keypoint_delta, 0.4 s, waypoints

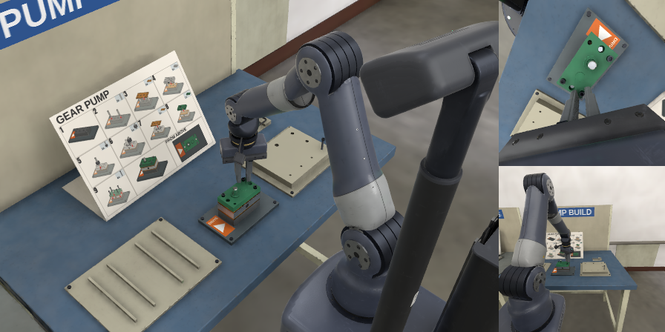R -1 984 1036, 1 100 0, -98 1 -19, 14. Base. Camera 1081, 1 67 74, 100 -2 0

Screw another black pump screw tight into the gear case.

R500500500481500524517500476 B500500500
